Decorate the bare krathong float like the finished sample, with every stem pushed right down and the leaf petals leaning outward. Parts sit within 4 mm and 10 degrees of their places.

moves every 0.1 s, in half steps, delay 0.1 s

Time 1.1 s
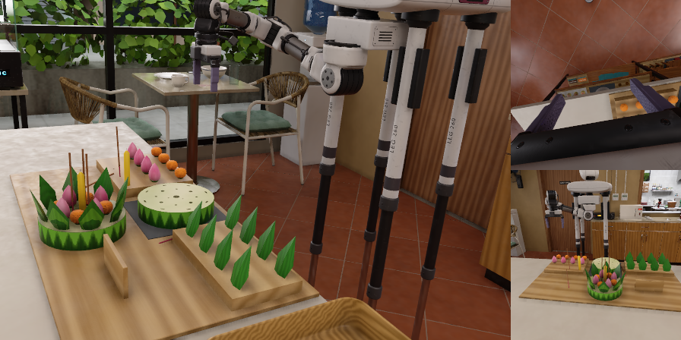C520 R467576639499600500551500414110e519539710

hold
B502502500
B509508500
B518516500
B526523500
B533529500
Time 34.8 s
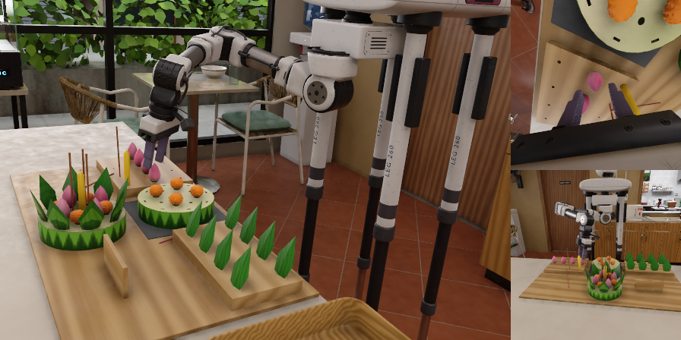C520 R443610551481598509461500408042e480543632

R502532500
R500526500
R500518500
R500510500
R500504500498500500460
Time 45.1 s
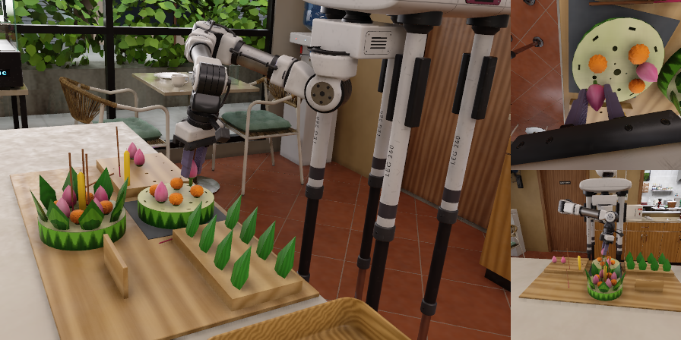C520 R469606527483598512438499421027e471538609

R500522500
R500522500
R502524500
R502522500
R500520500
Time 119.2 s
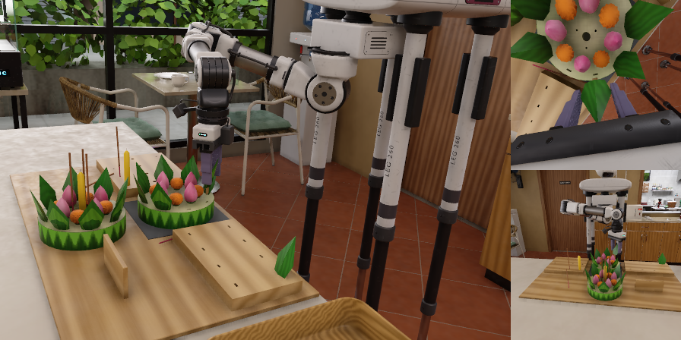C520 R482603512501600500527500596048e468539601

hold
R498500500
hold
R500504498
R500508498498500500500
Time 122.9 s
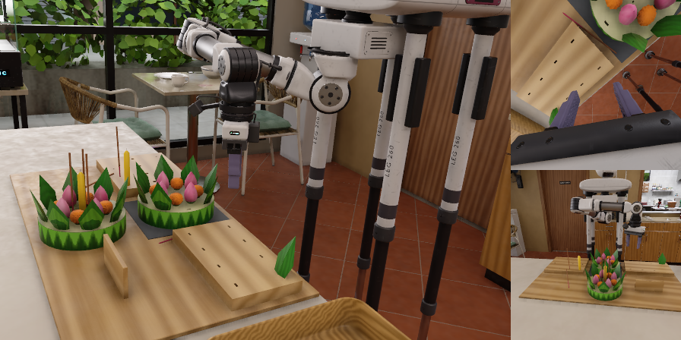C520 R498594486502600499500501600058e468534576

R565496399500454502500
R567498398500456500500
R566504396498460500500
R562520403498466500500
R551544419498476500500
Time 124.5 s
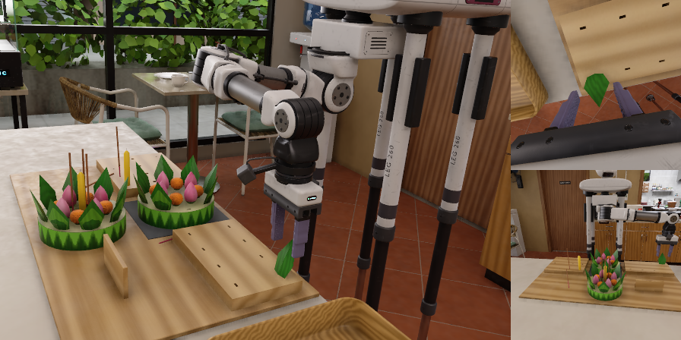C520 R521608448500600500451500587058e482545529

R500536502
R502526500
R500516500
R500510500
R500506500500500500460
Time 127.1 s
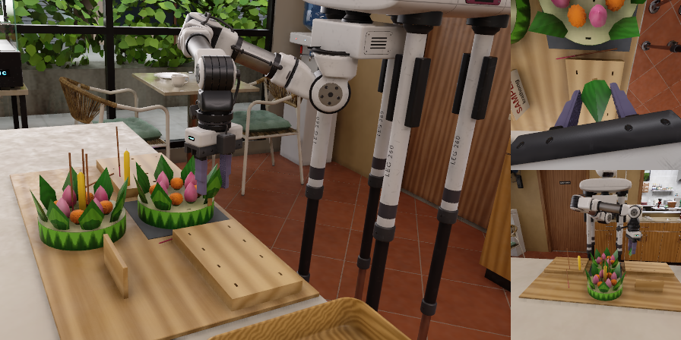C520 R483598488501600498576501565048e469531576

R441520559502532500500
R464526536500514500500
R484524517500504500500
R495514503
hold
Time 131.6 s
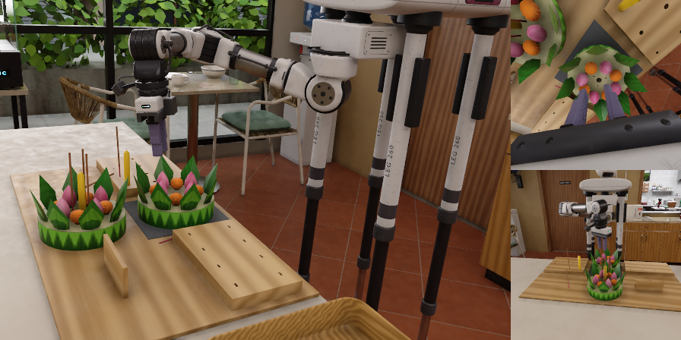C520 R452591519512599499505501600028e469542607

R442502554502414491500e504480501
R439502559504418493500e509468502
R435506560505428495500e504484501
R436510558503442497500e501502506
R446516547501460498500
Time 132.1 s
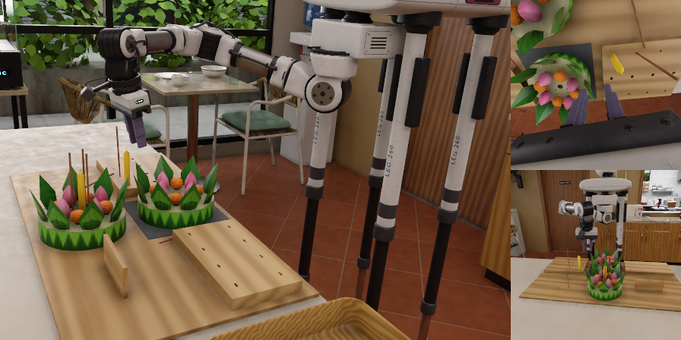C520 R436591535515598513435500576028e470539607

R465522532502480500500
R483518515
R495510505500498500500
hold
R500500500
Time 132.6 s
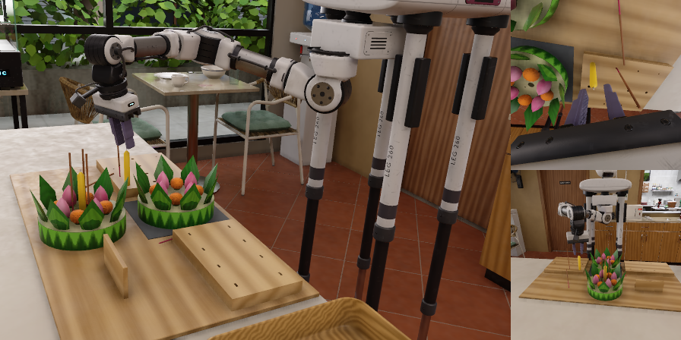C520 R428595543513598516421500562028e469542609

hold
R501506498
R503522495
R503534495
R501538498
R500532500
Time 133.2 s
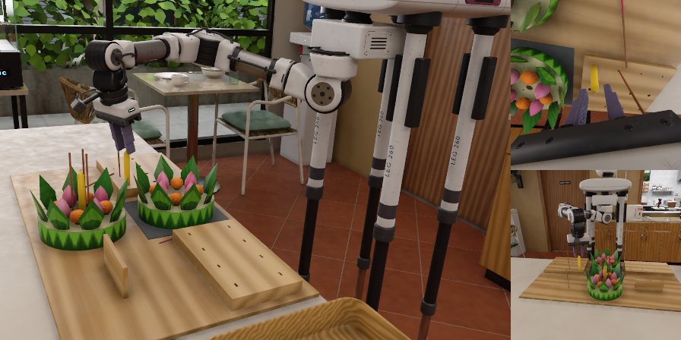C520 R429600542513598516421500562028e469544609

R500524500
R500516500
R500508500
R500504500500500500472
hold
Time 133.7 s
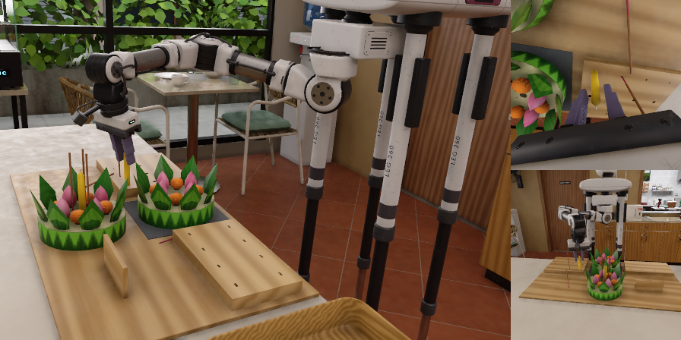C520 R429605542513598516421500562028e468547609

hold
hold
hold
hold
R500492500
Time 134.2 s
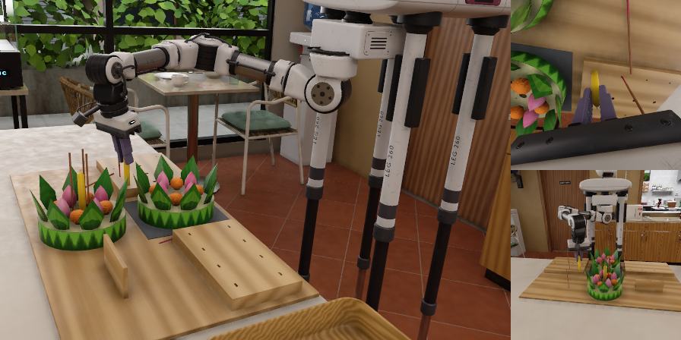C520 R429606542513598516421500562012e468547609

R500474500
R502452500
R507432496
R523418484
R551414466
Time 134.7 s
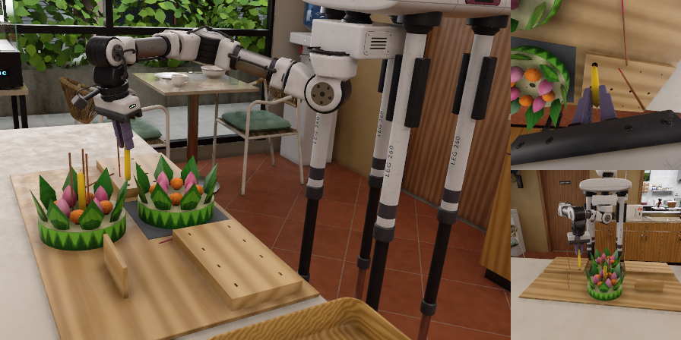C520 R430594541513598516421500562012e469542609

R576424449500500502500
R591440437
R597464434
R597490436
R585520445
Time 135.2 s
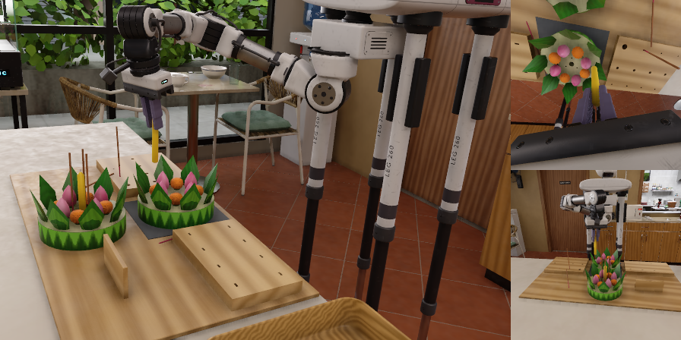C520 R451578526512598516421499562012e471531603

R560552460
R535566476
R514556490498500500500
R503536497
hold
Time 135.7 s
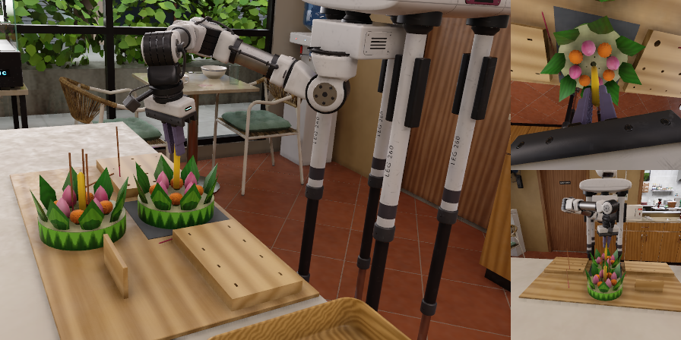C520 R463591518512598516421500562012e469535598

R500504500
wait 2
R498502500
R498506500
R500510500
R500512500
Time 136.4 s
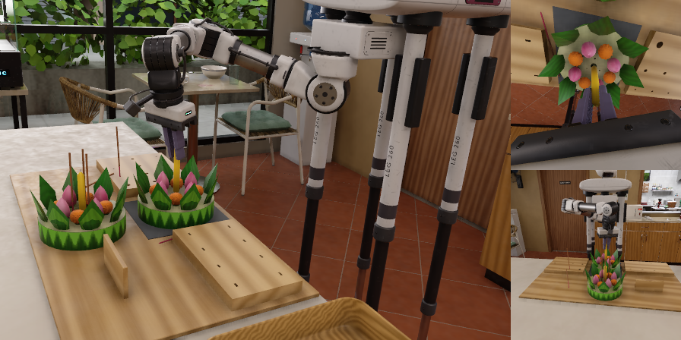C520 R463593518512598516421500562012e468536598

R500512500
R500510500
R500510500
R500512500
R500512500
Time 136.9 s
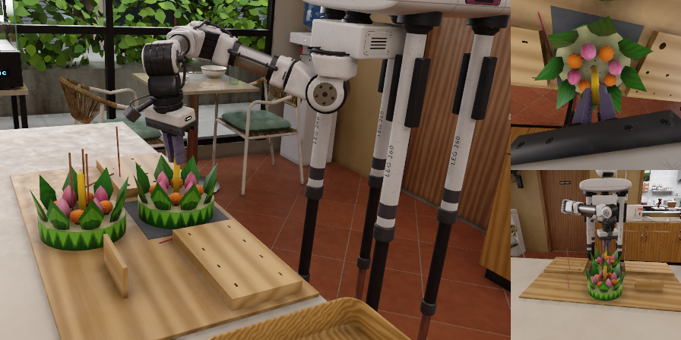C520 R463596518512598516421500562012e468538598

R500512500
R500512500
R500512500
R500512500
R500510500
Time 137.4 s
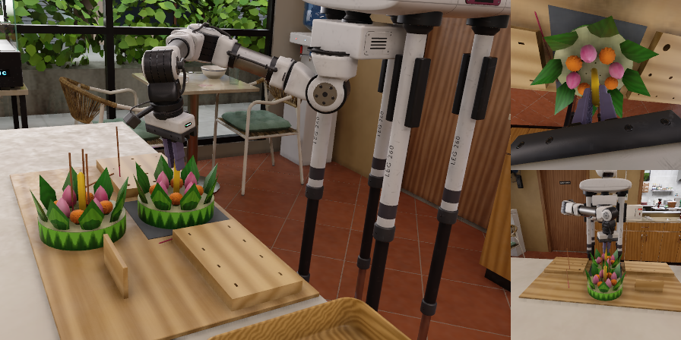C520 R463599518512598516421500562012e467539598

R500508500
hold
R500502500
hold
hold
R500500500500500500511
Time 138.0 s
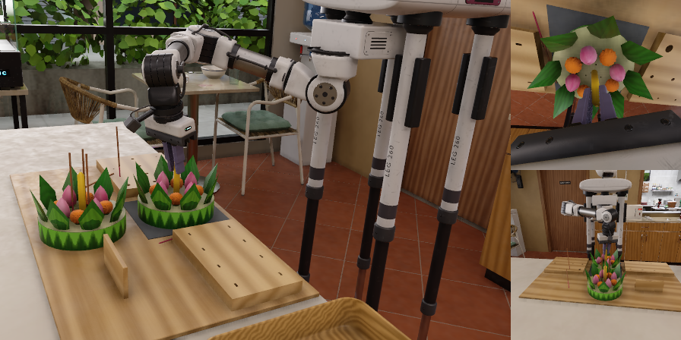C520 R463601518512598516421500562012e467540598

hold
hold
hold
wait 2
R500492500
R500478500
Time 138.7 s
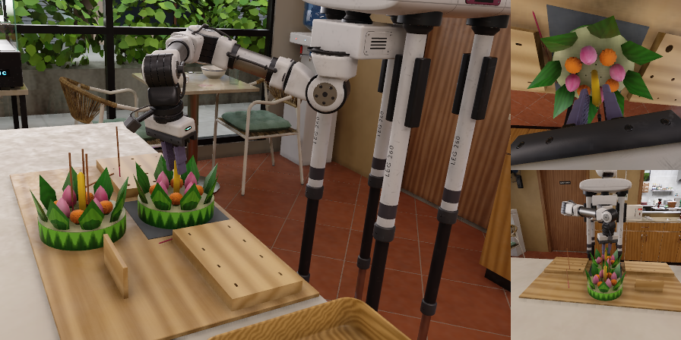C520 R463601518512598516421500562023e467540598

R500462500
R498450500
R487448512
R468454529498498500500
R444462547497496503496
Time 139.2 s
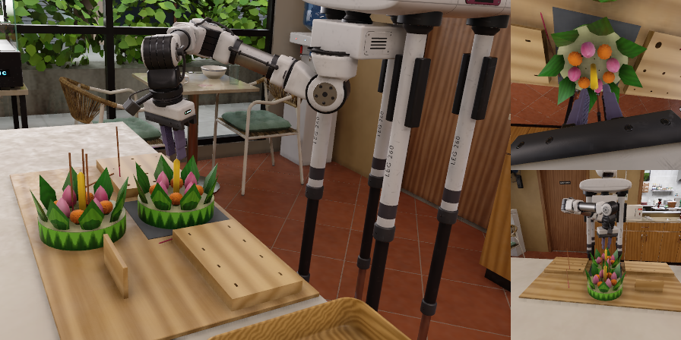C520 R462590519512598516421500562023e469535599

R425468563493494504500
R416474573489494507500
R412478576487492507500
R410478575488490509500
R410482575488490509500
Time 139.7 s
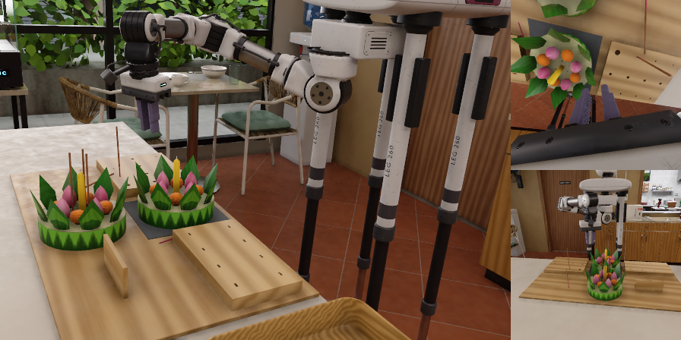C520 R443582536506599508418500557019e473534614

R415492571489492507500
R426508565491494504500
R445520549495496503500
R470528526
R488524509
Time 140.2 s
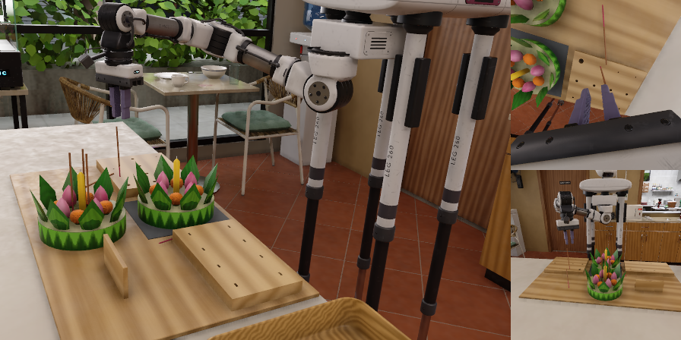C520 R422581554501600500414501551019e477539624

R497512503
hold
R500500500
hold
R500506498
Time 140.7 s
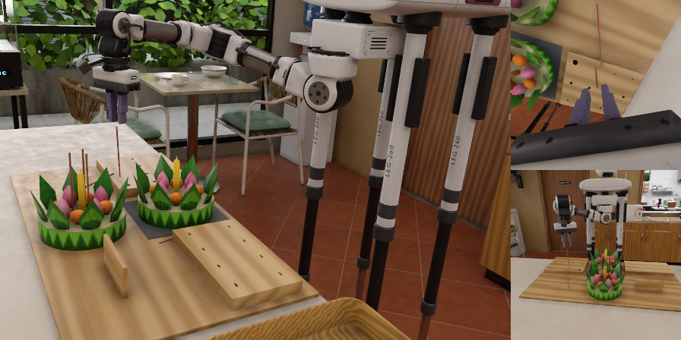C520 R421585556500600500414500551019e477540625

R499520496
R499530496
R500534498
R502530500
R502520500
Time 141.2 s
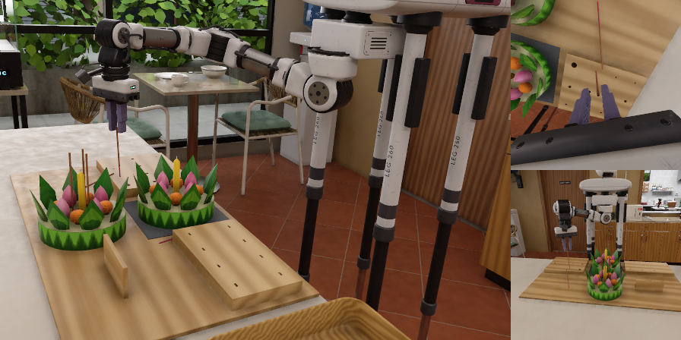C520 R420591555500600500414500551019e476543625

R500512500
hold
R500504500500500500480
hold
hold
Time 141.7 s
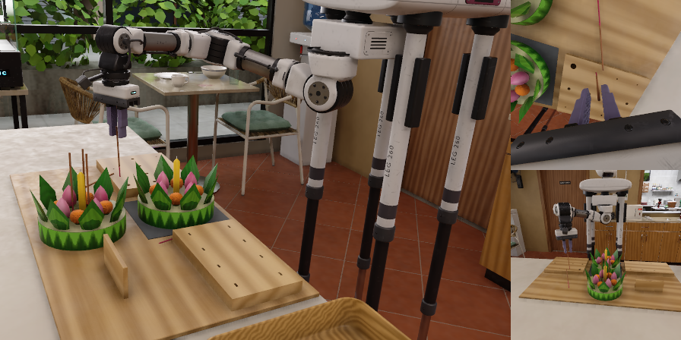C520 R421593555500600500414500551019e476544626

hold
hold
hold
R500492500
R498476500
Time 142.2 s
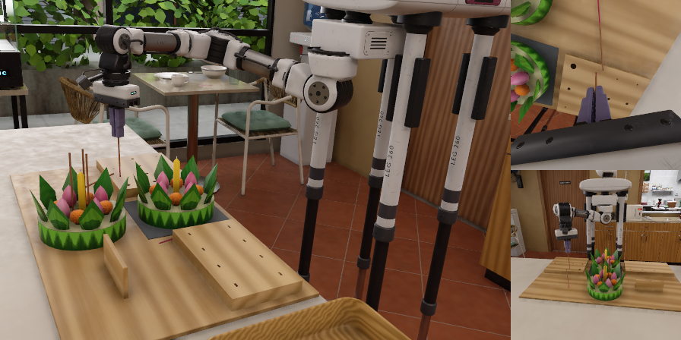C520 R421593555500600500414500551003e476545626

R500456500
R501434498
R513418488
R531410469
R552418447e499462473
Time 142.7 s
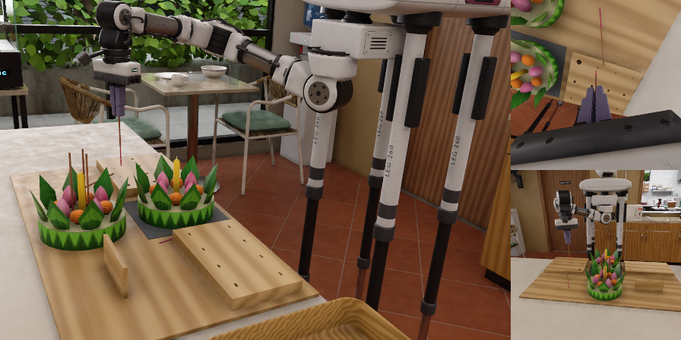C520 R423577553500600500414500551003e477538624

R570444426500500500500
R582468417
R587484413498500500500
R589494411
R587508412
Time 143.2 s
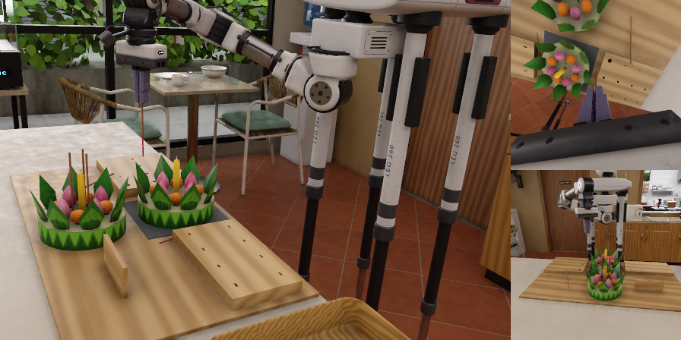C520 R443566532499600499414499551003e476529615

R577524422500500500500
R561546441
R538556463
R518548481
R505532495
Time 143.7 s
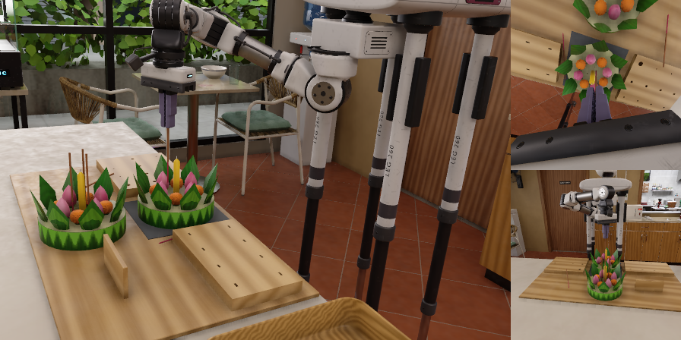C520 R458576515499600499414499552003e472529605

R500514500
hold
hold
R500502500
R500506498498500500500
R500510498
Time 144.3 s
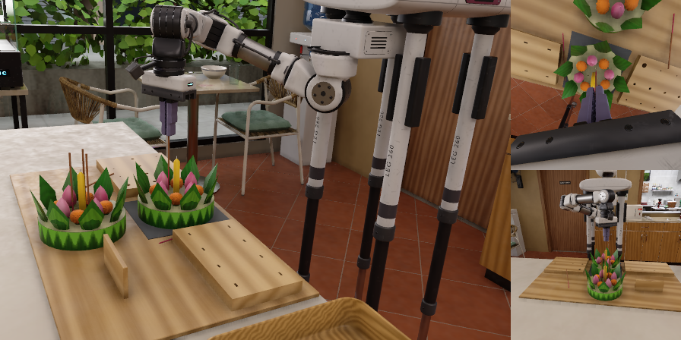C520 R458579515499600499414500551003e472531605

R500512498
R500512498500500502500
R500512500
R502510501
R502510501
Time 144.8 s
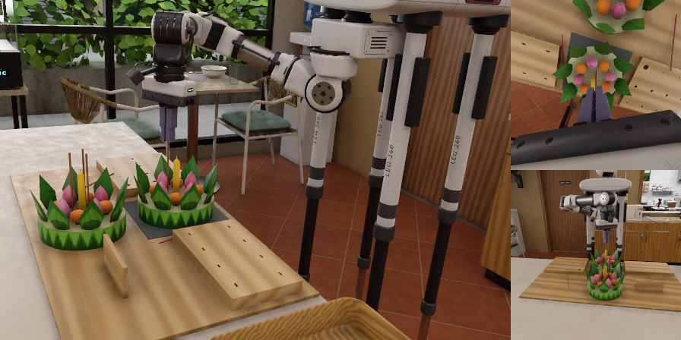C520 R458582515498600499414499551003e471532605

R500510502
R500512500
R500512500
R500512500
R500512500
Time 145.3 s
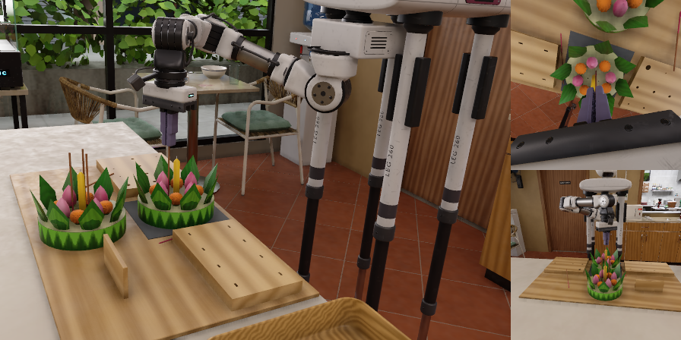C520 R458585515498600499414499551003e471533605

R500512500
R500512500
R500510500
R500508500
hold
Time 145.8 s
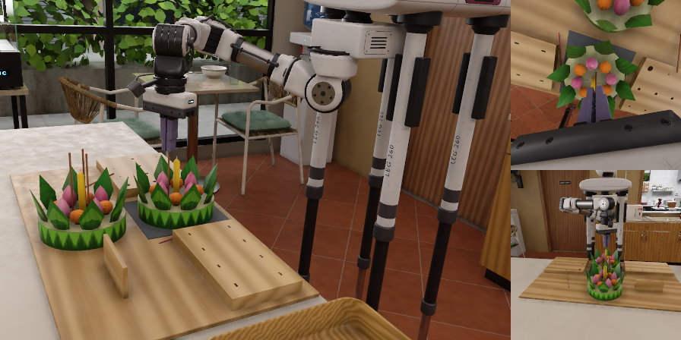C520 R458588515498600499414499551003e470535606

R500502500
hold
hold
R500500500500500500511
hold
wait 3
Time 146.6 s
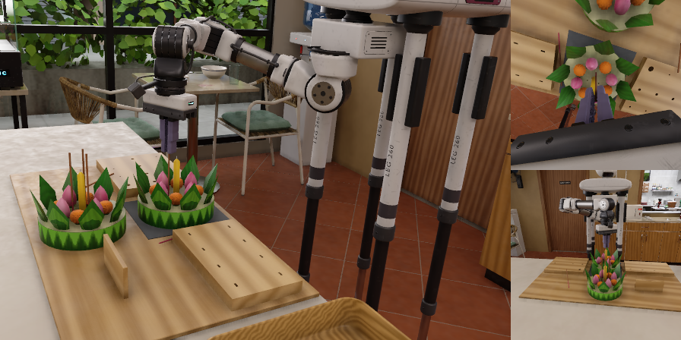C520 R458589515498600498414499551013e470535606

hold
R500494500
R500478500
R498458500
R494442501498500500500
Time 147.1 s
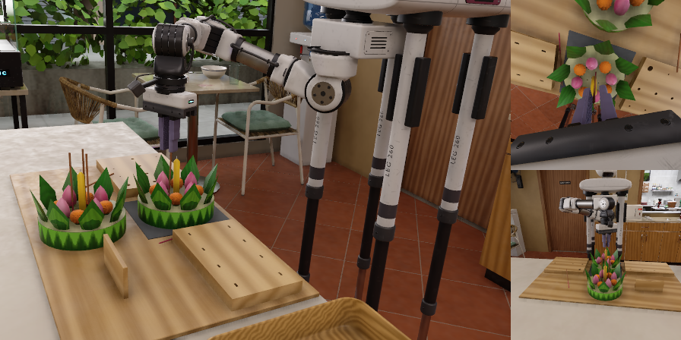C520 R458587515498600498414499551014e471534606

R486442510496500501500
R467460523495502503500
R447492534491504506506
R429526543482506509500
R420550550475506515500
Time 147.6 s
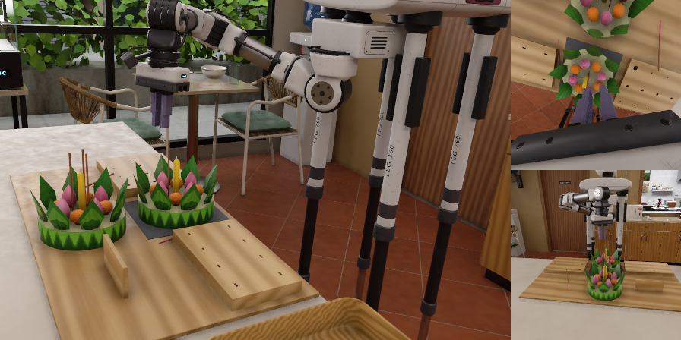C520 R452576519495600494415499553014e473531611

R418562550470508518500
R419564548468510521500
R417564548467510523500
R417564548467510523500
R417564548470510520500
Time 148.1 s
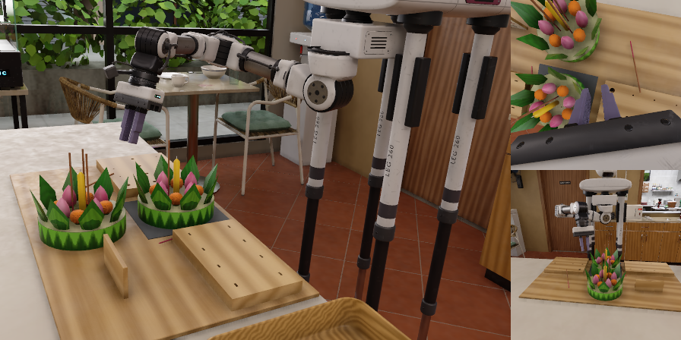C520 R430591533477592469419500559020e480549633

R421566547476508519500
R431566545481506515500
R447560536488504509500
R468546521
R484530510499500502500
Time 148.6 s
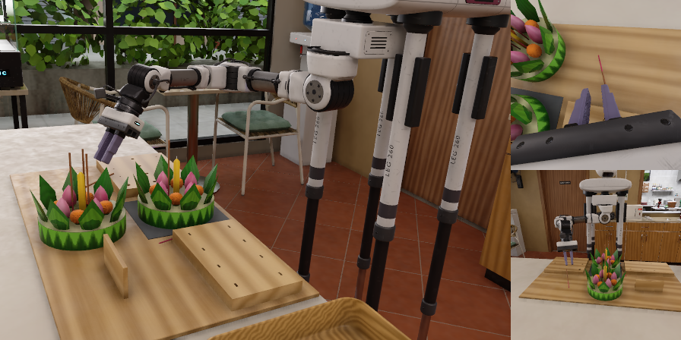C520 R411608546462580454423500564020e488569645

R495514503
hold
hold
hold
R499502502498498500500
R498508507498496500500
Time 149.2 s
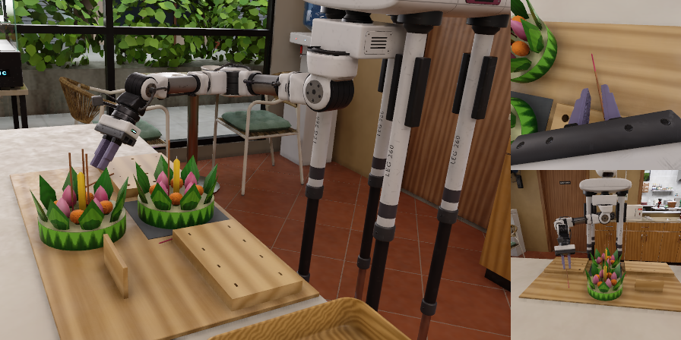C520 R409612547461579453423500564020e489572645

R499516504
R500524500
R500528498
R500528500
R500522500
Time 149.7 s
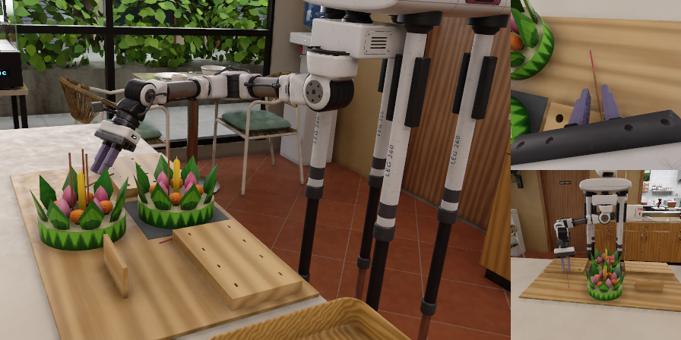C520 R409617548462579452422500563020e490575645

R500514500
R500508500
R500506500500500500480
hold
hold
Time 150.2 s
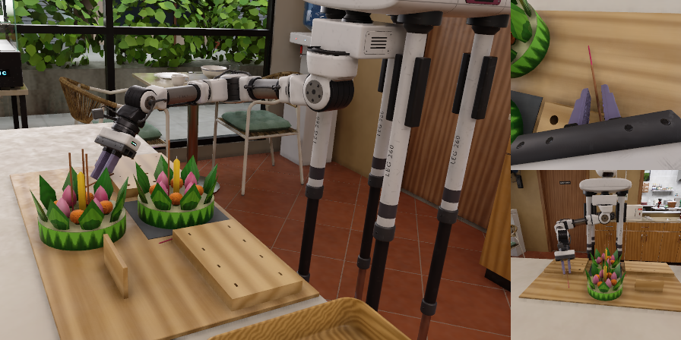C520 R409621548462579452422500563020e490577645

hold
hold
hold
hold
hold
R500480502
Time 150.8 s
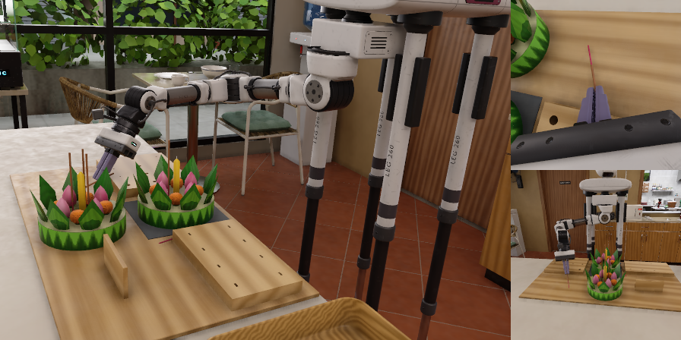C520 R409621548462579452422500563002e490577645

R502458501500498500500
R509430504503492497500e497470503
R516408506507486496500e491454498
R532398510514474492500
R548398517520462489500
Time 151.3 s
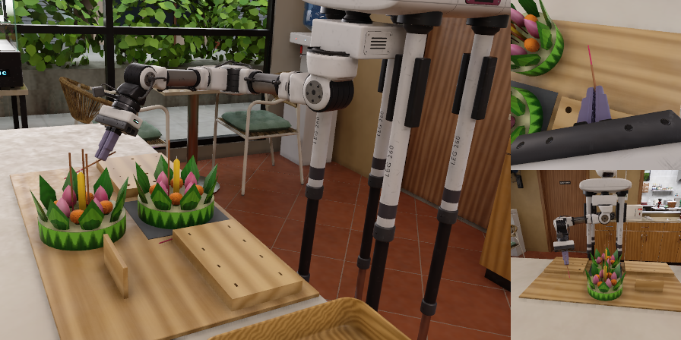C520 R411604549467581452418499557002e489570645

R563408521526452487500
R574420524530446488500
R581432525533440492500
R586442521538436494500
R588452514541434498500
